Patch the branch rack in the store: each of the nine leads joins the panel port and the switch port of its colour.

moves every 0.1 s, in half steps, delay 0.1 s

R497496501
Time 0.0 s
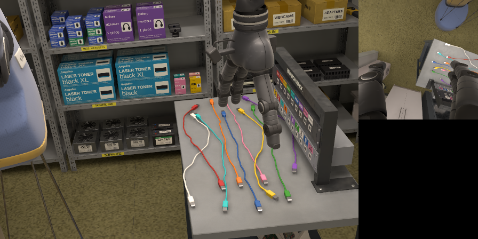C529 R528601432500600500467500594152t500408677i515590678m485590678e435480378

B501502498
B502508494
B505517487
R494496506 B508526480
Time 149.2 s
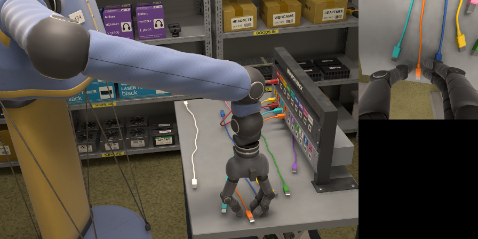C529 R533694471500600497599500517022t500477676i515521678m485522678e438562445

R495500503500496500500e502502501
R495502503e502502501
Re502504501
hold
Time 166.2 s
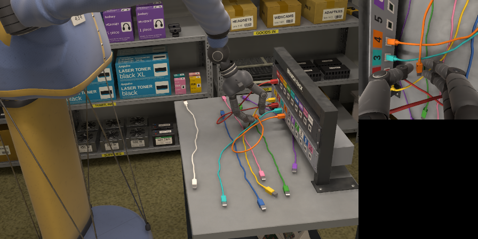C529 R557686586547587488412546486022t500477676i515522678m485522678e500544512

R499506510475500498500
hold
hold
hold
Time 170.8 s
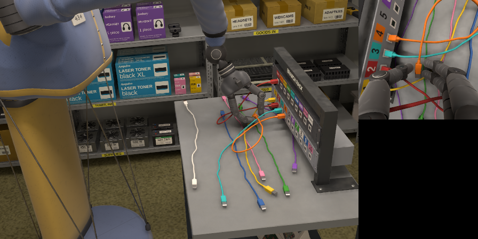C529 R556688588549583473413544478023t500476676i515522678m485521677e507544531

Rt500503499i500498499m500499500
Rt500507498i500495499m500495499
Rt500511497i500493498m500492498
Ri500494498
R499496497t500504499i500497499
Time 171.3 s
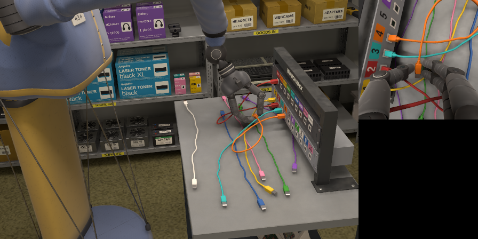C529 R556688588549583473413544478014t500481674i515518677m485518677e507544531

R500494494t500497502i500501501m500502501
R499494489t500495503i500503502m500503502
R499494489t500496502
R500494494i500501501
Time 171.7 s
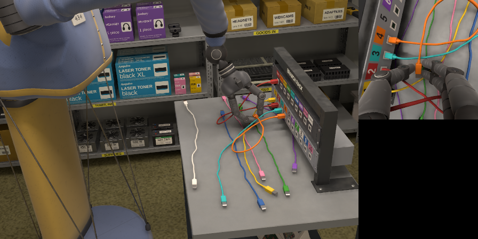C529 R556688587549583473413544478015t500481676i515518677m485518677e506544529

Rt500498500i500502500m500502500
Rt500498500i500502500m500503500
Ri500502500m500503500
Rm500503500
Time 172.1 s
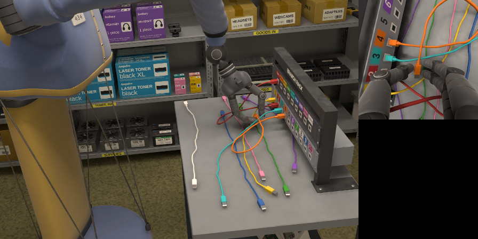C529 R556687586549583473413544478021t500477677i515521678m485521678e506544528

R497498501
Rm500502501
hold
hold
R497498501
hold
Rm500499500
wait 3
R499494497
R499492496
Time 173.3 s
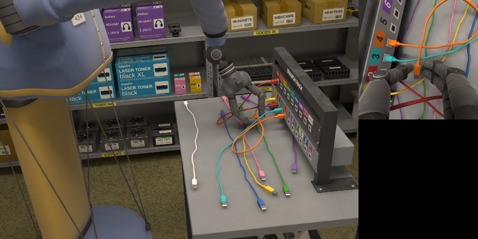C529 R556688585549583473413544478022t500477677i515521678m485522678e506544528

R500492494
R500492494
hold
hold
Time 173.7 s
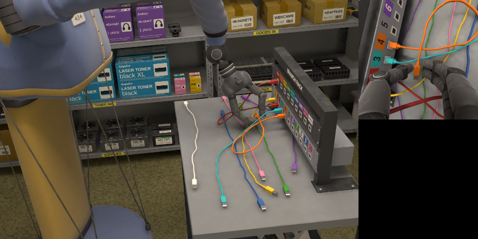C529 R556686584549583473413544478022t500477677i515521678m485522678e505543526

hold
hold
R497494501t500505500i500495500m500494500
R499492502
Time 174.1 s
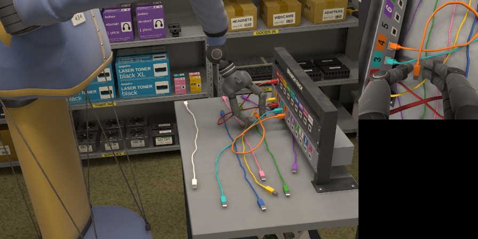C529 R557686583549583473413544478022t500477677i515521678m485522678e505543526

R499492502t500505500i500495500m500494500
Rt500506500i500494500m500494500
Rt500506500i500494500m500494500
Rt500501499i500494499m500499499
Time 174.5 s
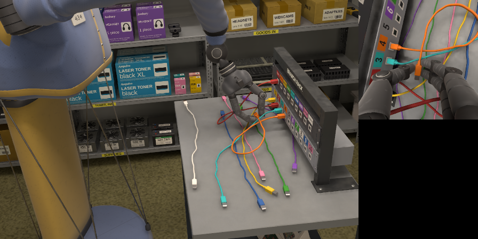C529 R557685583549583473413544478011t500482677i515516679m485516679e504542526

Rt500507497i500494498m500493498
Rt500514495i500490496m500489496
Rt500518493i500487495m500486495
hold
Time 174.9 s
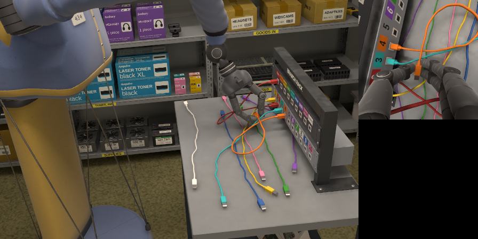C529 R557685583549583473413544478008t500483677i515514679m485514679e504542526

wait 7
R498494506496496499500
R497488509492490499500
R497486516488492498500
R498486518486496497500
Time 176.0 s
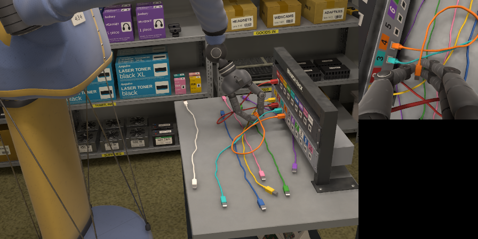C529 R557685584550582473414544474007t500484677i515514679m485514679e505541527

R498494525490500499500
R500502525492500499500
R499512521
R499518515e509518522
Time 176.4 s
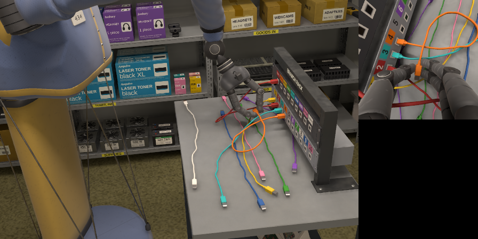C529 R557684588551580468415542470007t500484677i515514679m485514679e508541537

R499522510e508518515
R498520506
R499512504
hold
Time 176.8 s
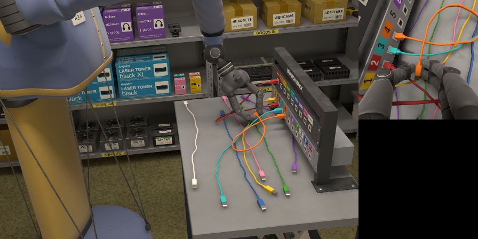C529 R557688590551579467415542469007t500484677i515514679m485514679e509544541

hold
hold
Rt500514494i500489495m500488495
Rt500506496i500497497m500496497
Rt500496499i500505499m500505499
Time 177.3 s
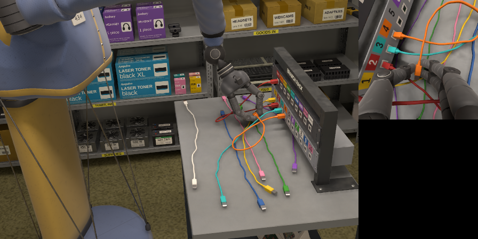C529 R557689590551579467415542469007t500484677i515514679m485514679e509544541

Rt500493500i500508500m500508500
Rt500493500i500508500m500508500
Rt500494501i500505501m500507501
Rt500495500i500501500m500506500
